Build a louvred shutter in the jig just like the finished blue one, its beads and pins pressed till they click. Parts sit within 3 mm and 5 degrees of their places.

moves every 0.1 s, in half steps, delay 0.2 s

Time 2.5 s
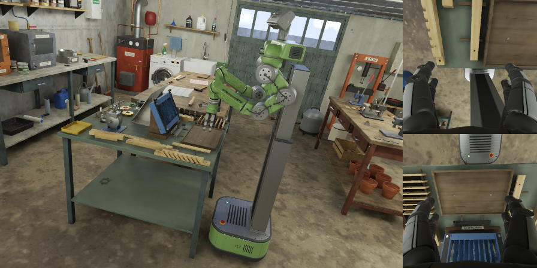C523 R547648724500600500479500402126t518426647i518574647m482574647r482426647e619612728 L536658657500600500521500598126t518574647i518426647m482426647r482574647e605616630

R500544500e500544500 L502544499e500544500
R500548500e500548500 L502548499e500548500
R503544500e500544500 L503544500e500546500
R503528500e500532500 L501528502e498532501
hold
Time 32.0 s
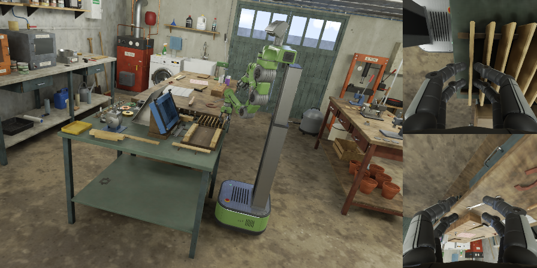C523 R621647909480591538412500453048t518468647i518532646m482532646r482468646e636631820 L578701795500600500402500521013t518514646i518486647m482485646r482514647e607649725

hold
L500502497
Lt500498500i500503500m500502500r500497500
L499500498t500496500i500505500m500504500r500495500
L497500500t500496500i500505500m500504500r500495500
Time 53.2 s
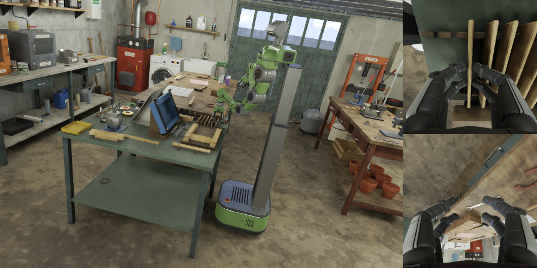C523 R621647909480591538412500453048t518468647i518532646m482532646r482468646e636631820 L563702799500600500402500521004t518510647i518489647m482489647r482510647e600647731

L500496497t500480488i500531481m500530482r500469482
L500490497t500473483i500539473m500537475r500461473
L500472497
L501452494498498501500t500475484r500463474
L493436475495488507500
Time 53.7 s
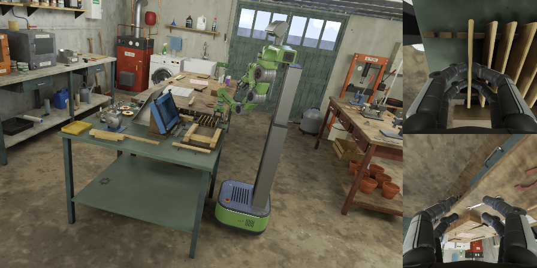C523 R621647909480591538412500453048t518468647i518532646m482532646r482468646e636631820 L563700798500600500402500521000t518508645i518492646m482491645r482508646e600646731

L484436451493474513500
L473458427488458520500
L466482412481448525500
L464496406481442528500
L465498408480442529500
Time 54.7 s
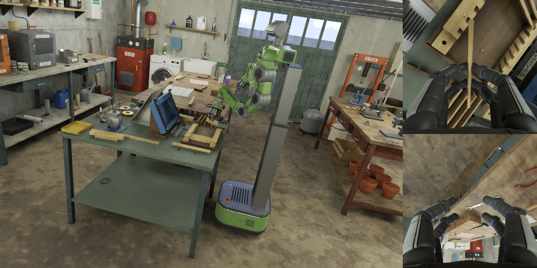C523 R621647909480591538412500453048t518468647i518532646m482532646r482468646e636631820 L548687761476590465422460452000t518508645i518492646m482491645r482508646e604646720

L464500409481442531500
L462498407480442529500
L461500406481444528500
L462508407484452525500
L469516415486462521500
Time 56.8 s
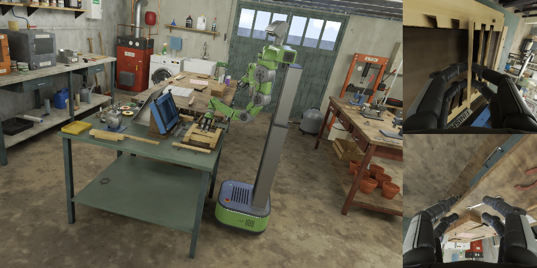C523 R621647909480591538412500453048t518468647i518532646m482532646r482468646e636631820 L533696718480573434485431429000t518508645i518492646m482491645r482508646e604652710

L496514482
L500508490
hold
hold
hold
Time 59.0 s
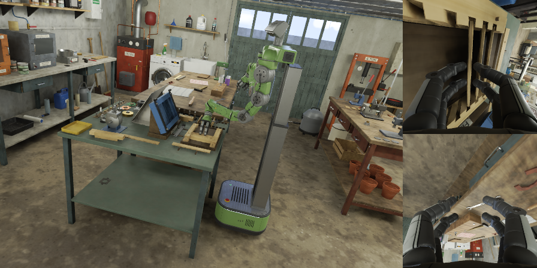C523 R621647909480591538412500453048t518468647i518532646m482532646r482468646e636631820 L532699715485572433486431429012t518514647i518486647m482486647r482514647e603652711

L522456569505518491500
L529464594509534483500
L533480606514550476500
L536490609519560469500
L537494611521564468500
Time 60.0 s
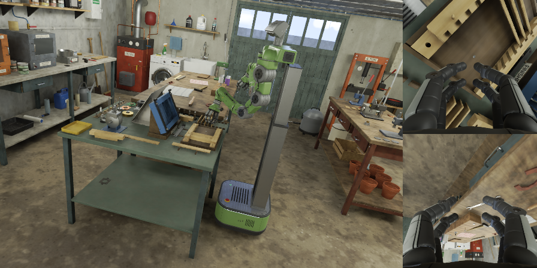C523 R621647909480591538412500453048t518468647i518532646m482532646r482468646e636631820 L546690765477593471414467461012t518514647i518486647m482486646r482514647e602647721

L534494614522568467500
L533500609522562470500
L530508602519556472500
L520520573515540480500
L511530537510520490500
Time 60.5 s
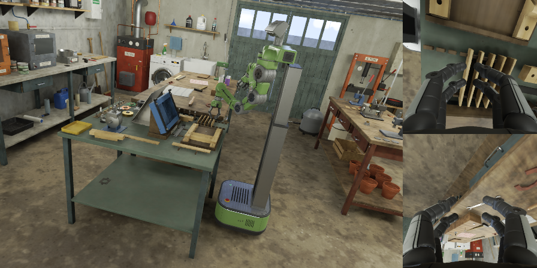C523 R621647909480591538412500453048t518468647i518532646m482532646r482468646e636631820 L554691795496600496401496512012t518514647i518486647m482486646r482514647e596643733

L505530509
L502516499
L500502497503500500500
hold
hold
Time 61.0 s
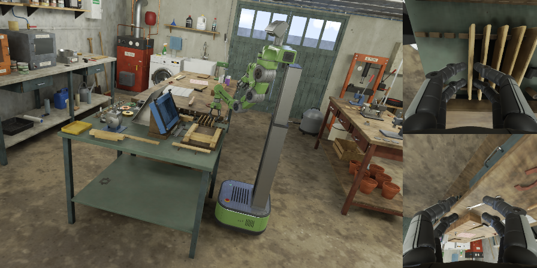C523 R621647909480591538412500453048t518468647i518532646m482532646r482468646e636631820 L555696800500600500402500520012t518514647i518486647m482486646r482514647e595643735

hold
L499510498
L499520498500502500500
L500524497
L503520498
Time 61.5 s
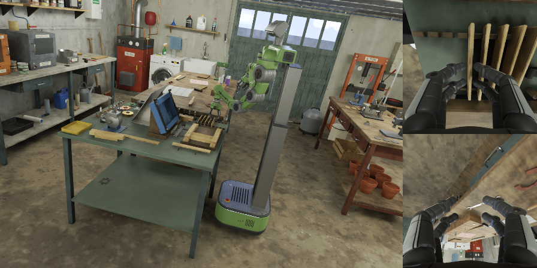C523 R621647909480591538412500453048t518468647i518532646m482532646r482468646e636631820 L555698800500600500402500521012t518514647i518486647m482486646r482514647e595644735

L506514498
L510510497
hold
hold
Lr500501500
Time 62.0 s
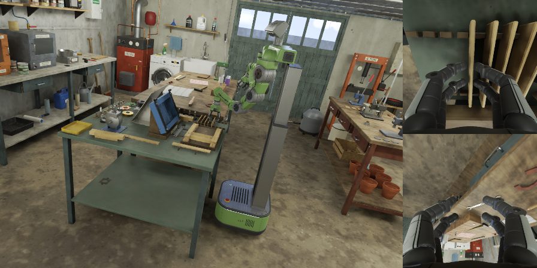C523 R621647909480591538412500453048t518468647i518532646m482532646r482468646e636631820 L556702800500600500402500521012t518514647i518486647m482486646r482514647e596644734

L500500497
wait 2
L499500498t500495500i500505500m500505500r500496500
hold
L499500498t500495500i500506500m500505500r500496500
Li500506500m500505500r500495500
Lt500494498i500509496m500508497r500492497
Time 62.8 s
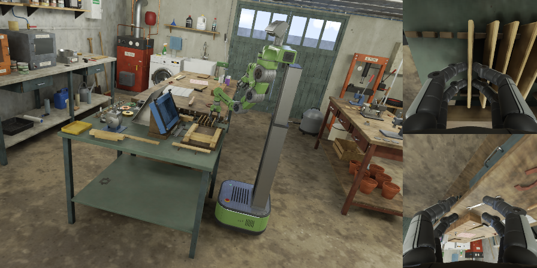C523 R621647909480591538412500453048t518468647i518532646m482532646r482468646e636631820 L556702800500600500402500521005t518510647i518489647m482489647r482511647e596644734

L500498497t500484492i500524487m500523488r500478488
L500496497t500474484i500536475m500535476r500465476
L502490499t500472482i500538473m500537474r500463474
L502472499t500473483i500537473
L501452494501498502500t500474484m500536475
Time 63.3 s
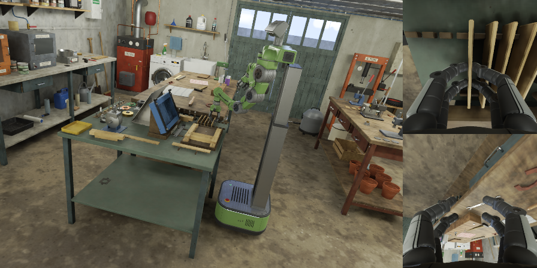C523 R621647909480591538412500453048t518468647i518532646m482532646r482468646e636631820 L556701800500600500402500521000t518508646i518492646m482492646r482508645e596644734

L496438475498486507500
L488436453490474513500
L482456432485458520500
L478482421483448526500
L477498416481444528500
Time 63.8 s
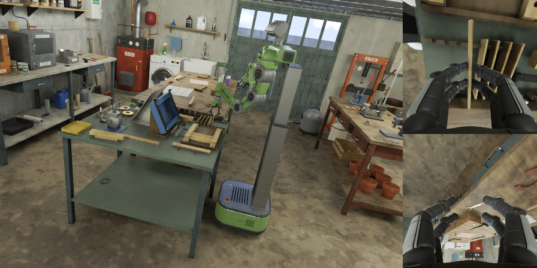C523 R621647909480591538412500453048t518468647i518532646m482532646r482468646e636631820 L553688792492600495400492504000t518508646i518492646m482492646r482508645e597644731

L477498416481442528500
L475498417480442529500
L477500419480442529500
L477500419480442529500
L477500419480442529500
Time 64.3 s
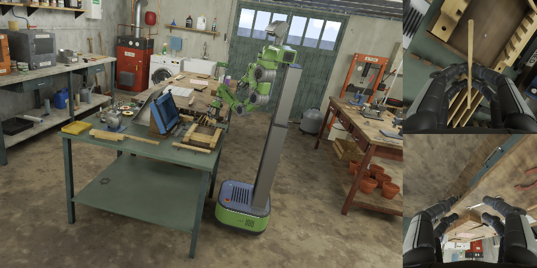C523 R621647909480591538412500453048t518468647i518532646m482532646r482468646e636631820 L547687770477593471415466459000t518508646i518492646m482492646r482508645e601646725

L475500417480442529500
L473498417481442528500
L473498414481442528500
L473500414481444528500
L476508415483452526500
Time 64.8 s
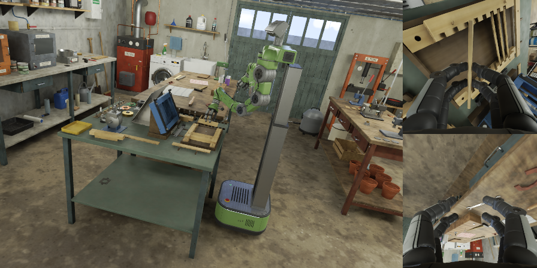C523 R621647909480591538412500453048t518468647i518532646m482532646r482468646e636631820 L540687749478580444456440433000t518508646i518492646m482492646r482508645e600643722

L478516421486462521500
L484524438492478512500
L489524460498492504500
L497516480
hold
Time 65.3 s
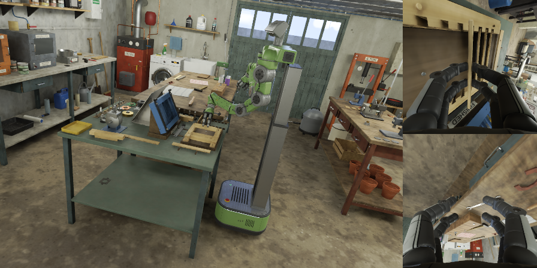C523 R621647909480591538412500453048t518468647i518532646m482532646r482468646e636631820 L535691731485571431485429431000t518508646i518492646m482492646r482508645e598645719

hold
hold
hold
L501504492505506503500
L503508485511510507500
L504512482508508507500
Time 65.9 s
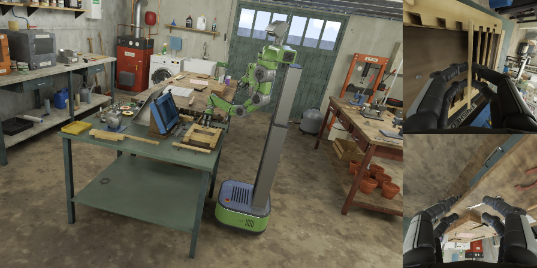C523 R621647909480591538412500453048t518468647i518532646m482532646r482468646e636631820 L535692730484571431485430431000t518508646i518492646m482492646r482508645e600647718

L502514480
L499516480500498500500
L495518481499496496500
L494520479498494494500
L493522478498494494500
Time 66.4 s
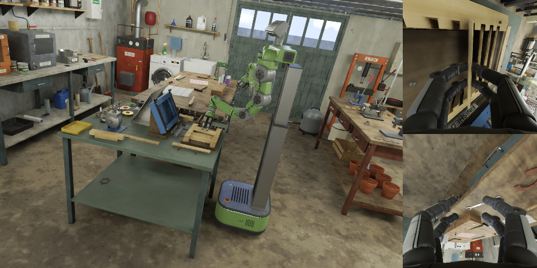C523 R621647909480591538412500453048t518468647i518532646m482532646r482468646e636631820 L535695726480573435484432428000t518508646i518492646m482492646r482508645e603650714

L494518479499496496500
L498514484
L500506490502498499500
hold
hold
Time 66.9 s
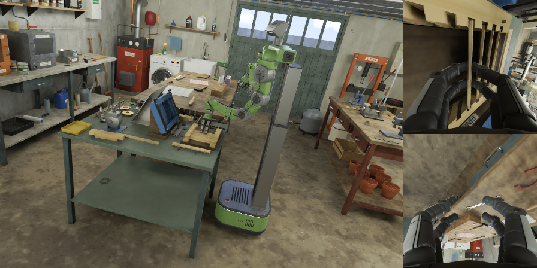C523 R621647909480591538412500453048t518468647i518532646m482532646r482468646e636631820 L533700722485573434484432429000t518508646i518492646m482492646r482508645e601650713

hold
Lt500480489i500530482m500528483r500472483
Lt500493497i500511496m500511496r500490496
Lt500501500i500499500m500499500r500501500
Lt500501500
Lt500501499i500499499m500499499r500501499
Lt500502499i500499499m500499499r500501499
Lt500502500i500498500m500498500r500502500
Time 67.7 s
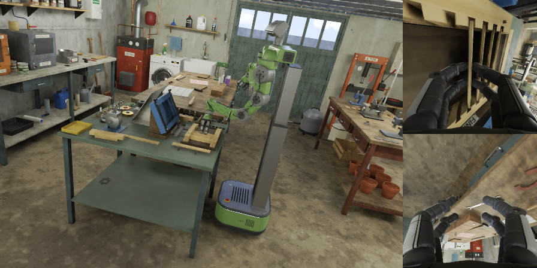C523 R621647909480591538412500453048t518468647i518532646m482532646r482468646e636631820 L533700722486574434484432428006t518511646i518489647m482489646r482511646e601650714

Lt500502500i500498500m500498500r500502500
Lt500501500r500501500
L502498499t500501500i500498500m500498500r500501500
hold
Lt500501501m500499501r500502501
Li500499500
L502498499
L502494503
L504484512
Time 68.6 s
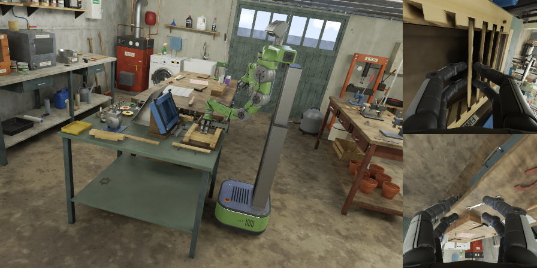C523 R621647909480591538412500453048t518468647i518532646m482532646r482468646e636631820 L533700722486574434484432428012t518514647i518486646m482486647r482514646e601650714

L508470527500502500500
L514460553503512495500
L518456575507524489500
L521468593512540480500m500499500e500476523
L525486603517554474500e503484520
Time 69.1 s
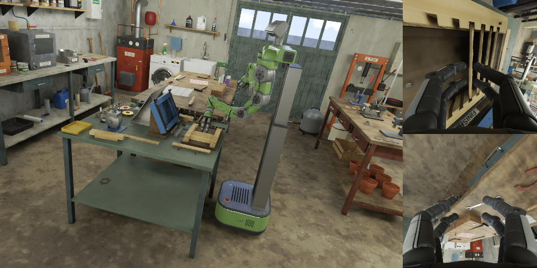C523 R621647909480591538412500453048t518468647i518532646m482532646r482468646e636631820 L535694730484575436478434428012t518514647i518486646m482486647r482514647e600647717

L523494607519564469500
L522496605521568468500
L522494605522570467500
L522494605522570467500
L519494605522570467500
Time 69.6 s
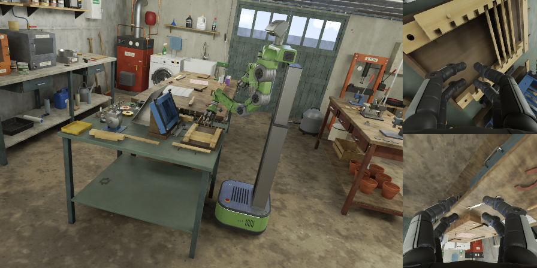C523 R621647909480591538412500453048t518468647i518532646m482532646r482468646e636630820 L540691758476588459430455444012t518514647i518486646m482485647r482514647e600644723

L519494605524570466500
L520494606525568467500
L520496606524566469500
L517504599520560471500
L513516581517548476500
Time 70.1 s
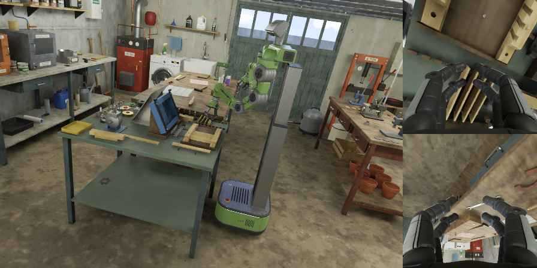C523 R621647909480591538412500453048t518468647i518532646m482532646r482468646e636630820 L546690787488599489401487493012t518514647i518486646m482485647r482514647e595641733

L509528549513528487500
L504532518
L502522499504502499500
hold
hold
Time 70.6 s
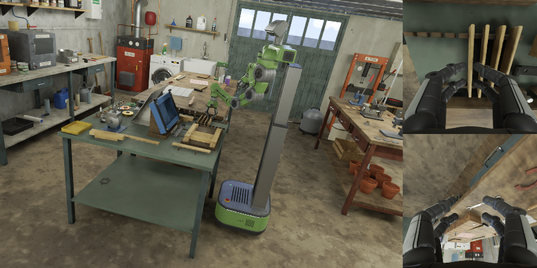C523 R621647909480591538412500453048t518468647i518532646m482532646r482468646e636630820 L548696802500600499402500521012t518514647i518486646m482485647r482514647e591639738

hold
hold
hold
L499510498
L499520498
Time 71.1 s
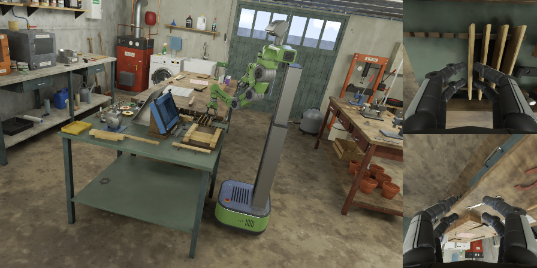C523 R621647909480591538412500453048t518468647i518532646m482532646r482468646e636630820 L548696802500600500402500521012t518514647i518486646m482485647r482514647e591639738

L499524498
L502518499
L506514498
L510508497
hold
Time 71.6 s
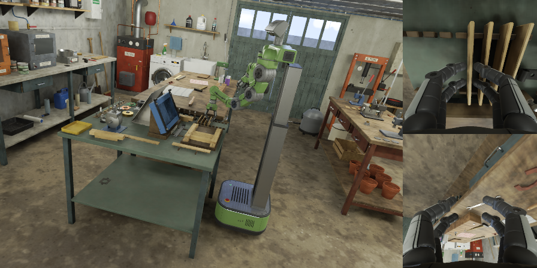C523 R621647909480591538412500453048t518468647i518532646m482532646r482468646e636630820 L548701802500600500402500521012t518514647i518486646m482485647r482514646e591640738

L505502496
hold
hold
L499500498t500497500i500502500m500503500r500498500
L497500500t500494500i500505500m500506500r500496500
Lr500496500
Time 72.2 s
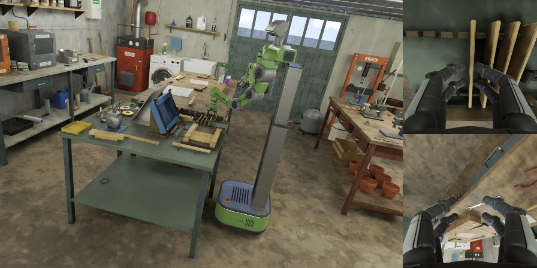C523 R621647909480591538412500453048t518468647i518532646m482532646r482468646e636630820 L549702802500600500402500521012t518514647i518486646m482485647r482514646e592640737

L499500498498500501500t500494499i500505500m500506499r500496500
Lt500499499i500501500m500501499r500496500
L502498496500500500500t500494497i500508496m500509496r500493497
L503496498t500483491i500524487m500525487r500479488
L502490499t500474485i500536477m500537477r500467478
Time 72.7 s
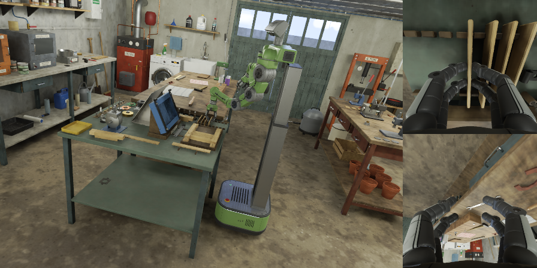C523 R621647909480591538412500453048t518468647i518532646m482532646r482468646e636630820 L548702802500600500402500521005t518509647i518489647m482489647r482509647e591640738

L502472499t500472482i500538474m500539473r500464474
L501452494498498501500t500473483r500464475
L498438478495486507500t500473483
L495436458491472515500i500537475
L492456438486458521500
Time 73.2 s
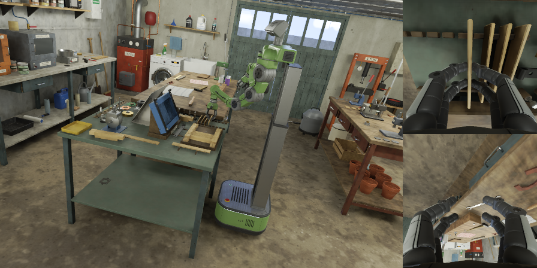C523 R621647909480591538412500453048t518468647i518532646m482532646r482468646e636630820 L548695801499600499402499520000t518507646i518491646m482492646r482508645e592639737

L490480426484450525500
L489496422481444528500
L489498425481442528500
L488498427481442528500
L488500427480442529500
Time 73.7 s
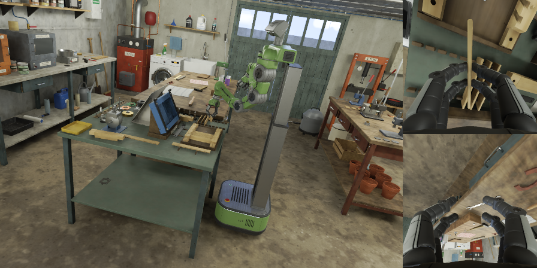C523 R621647909480591538412500453048t518468647i518532646m482532646r482468646e636630820 L545688784482597483404479480000t518507646i518491646m482492646r482508645e597642730

L487500426480442529500
L487498426480442529500
L487500426481442528500
L486500424481442528500
L486500422480442529500
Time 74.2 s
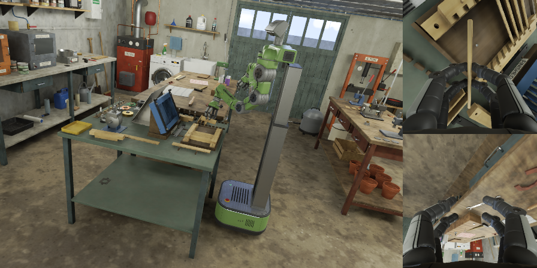C523 R621647909480591538412500453048t518468647i518532646m482532646r482468646e636630820 L542687765475587457433452443000t518507646i518491646m482492646r482508645e599642728

L486500422481444528500
L485506423484452525500
L486516424485462520500
L488522440492478512500
L493524459
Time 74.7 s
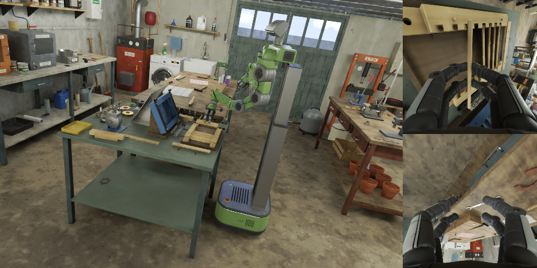C523 R621647909480591538412500453048t518468647i518532646m482532646r482468646e636630820 L538688745482573434478432430000t518507646i518491646m482492646r482508645e596640725

L498516481
L501506494500500500500
hold
hold
hold
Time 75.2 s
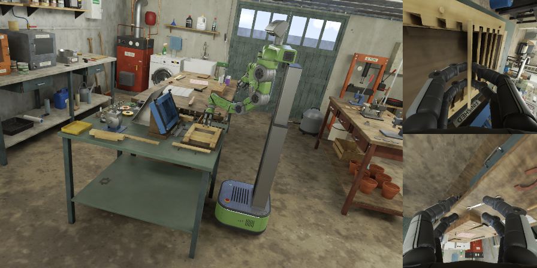C523 R621647909480591538412500453048t518468647i518532646m482532646r482468646e636630820 L537692738485571431485429431000t518507646i518491646m482492646r482508645e597642723

hold
L501502489507506502500
L499504483514512504500e528518465
L502510480511510504500
L501514482
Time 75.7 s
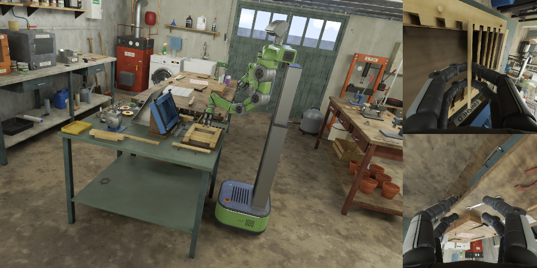C523 R621647909480591538412500453048t518468647i518532646m482532646r482468646e636630820 L537692737482573433484431429000t518507646i518491646m482492646r482508645e598643722

L498516481500498500500
L495516481499496496500
L494520479498494494500
L493522478498494494500
L494518479499496496500
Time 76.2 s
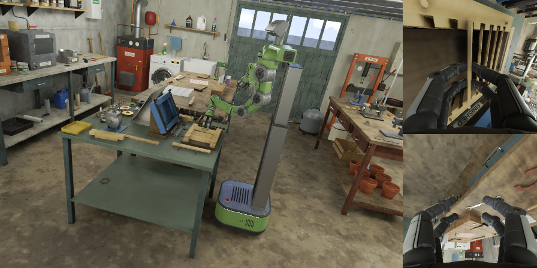C523 R621647909480591538412500453048t518468647i518532646m482532646r482468646e636630820 L536696732482575436482433428000t518507646i518491646m482492646r482508645e601646717

L496514482
hold
hold
hold
hold
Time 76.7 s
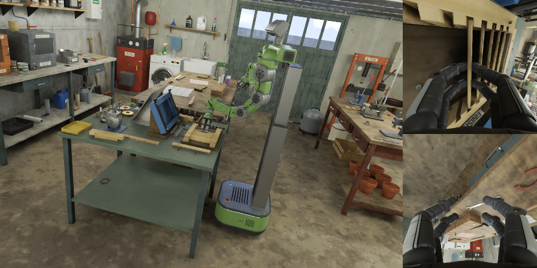C523 R621647909480591538412500453048t518468647i518532646m482532646r482468646e636630820 L535700729486574435483433428000t518507646i518491646m482492646r482508645e599647717

L502500499500498500500t500486493i500521489m500521489r500480489
Lt500501500i500501500m500501500r500499500
L500498497i500499500m500499500r500501500
Lt500501500i500499500m500499500r500501500
Lt500501499i500499499m500499499r500501499
Lt500502499i500498499m500498499r500502499
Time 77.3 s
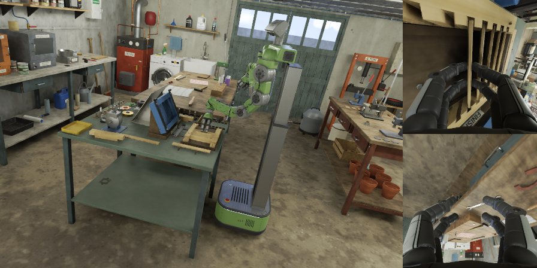C523 R621647909480591538412500453048t518468647i518532646m482532646r482468646e636630820 L535700729486574435483433428005t518510646i518489646m482489647r482510646e599647717

Lt500502500i500498500
Li500498500
Lt500502501m500498501r500501501
L502498499r500502501
Li500499501
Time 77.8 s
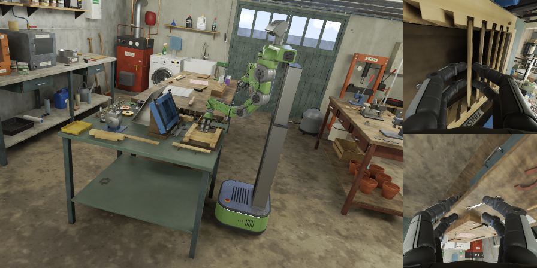C523 R621647909480591538412500453048t518468647i518532646m482532646r482468646e636630820 L535700729486574435483433428011t518513647i518486646m482486647r482513646e599647717

Lt500501500
L502498499t500501500
L503498500
L503488508
L508472519
L510460545505510496500
L514456576508526488500
L513464600514544479500
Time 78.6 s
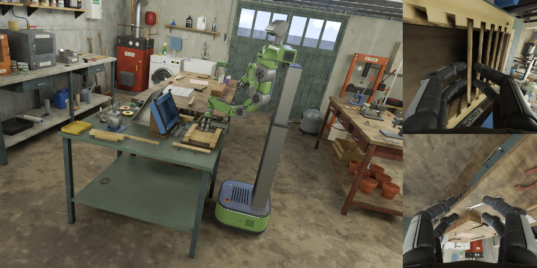C523 R621647909480591538412500453048t518468647i518532646m482532646r482468646e636630820 L536696732486575435483433427013t518514647i518486647m482486647r482514646e599645719

L513478610518562471500
L511490611522572467500
L510494609524576466500
L508496606524576466500
L508494606525576465500
